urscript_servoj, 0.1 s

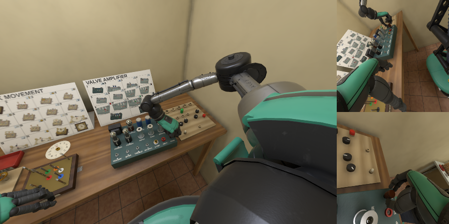R joints 93 49 -118 101 94 -99 -167, 354 -285 94, 0 0 -100, -78 -63 0, 27, tips 15 26 124, 24 68 125, 6 68 125, -10 40 66, -22 39 59. L joints 100 93 -116 128 108 -50 -52, 316 242 163, 0 0 -100, -26 97 0, 96, tips 15 12 123, 21 -106 124, 4 -106 125, -13 -107 122, -28 -104 102. Torso joints 383. Base. Head -37 42. Camera 74 -51 588, 58 -45 -68, -60 -80 1
servoj([1.6164, 0.8532, -2.0671, 1.7658, 1.6413, -1.7261, -2.9167]) # right
rq_move(184) # right
set_thumb([0.015, 0.026, 0.124]) # right
set_index([0.024, 0.068, 0.125]) # right
set_middle([0.006, 0.068, 0.125]) # right
set_ring([-0.010, 0.040, 0.066]) # right
set_little([-0.022, 0.039, 0.059]) # right
servoj([1.7431, 1.6151, -2.0213, 2.2299, 1.8920, -0.8768, -0.9094]) # left
rq_move(0) # left
set_thumb([0.015, 0.012, 0.123]) # left
set_index([0.021, -0.106, 0.124]) # left
set_middle([0.004, -0.106, 0.125]) # left
set_ring([-0.013, -0.107, 0.122]) # left
set_little([-0.028, -0.104, 0.102]) # left
set_torso([0.383])
set_base([0.000, 0.000, 0.0000])
set_head([-0.6449, 0.7325])

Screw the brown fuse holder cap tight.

servoj([1.6160, 0.8529, -2.0670, 1.7658, 1.6410, -1.7258, -2.9139]) # right
rq_move(202) # right
set_thumb([0.015, 0.030, 0.124]) # right
set_index([0.024, 0.063, 0.125]) # right
set_middle([0.006, 0.063, 0.125]) # right
set_ring([-0.010, 0.040, 0.065]) # right
set_little([-0.021, 0.039, 0.059]) # right
